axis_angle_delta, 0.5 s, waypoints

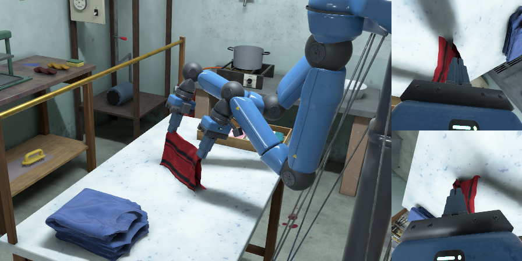R 600 7 133, 20 26 -94, -58 -74 -33, 2. L 428 143 134, 32 22 -92, 53 77 37, 2. Base. Camera -20 1340 759, 34 -86 -39, -92 -39 5

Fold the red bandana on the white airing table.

right position: 0.1 -1.7 2.2; rotation: 0.37 -0.34 -0.86 13.1; gripper: 0.0
left position: 3.1 1.3 2.3; rotation: 0.58 -0.01 -0.81 13.4; gripper: 0.0
base: 0.0 0.0 0.0
